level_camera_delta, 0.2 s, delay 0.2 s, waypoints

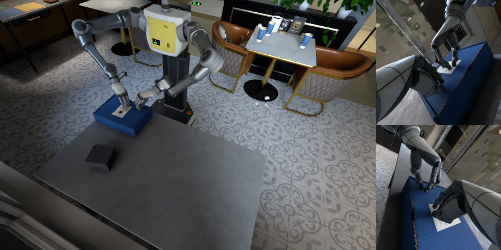R -353 845 884, 14 96 -23, 51 -26 -82, 4, tips 17 40 134, 25 60 136, 7 61 136, -11 61 131. L -264 846 871, -36 90 -23, 77 43 48, 1, tips 17 -43 134, 25 -60 136, 6 -60 135, -12 -61 131. Base. Camera 947, 5 76 65, 100 -6 0

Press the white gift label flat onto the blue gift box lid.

R499495501501500500513t498489502i500505500m500503500r500503500 L500496500500500500521t496520503i500498500m500498500r500498500 B500499500
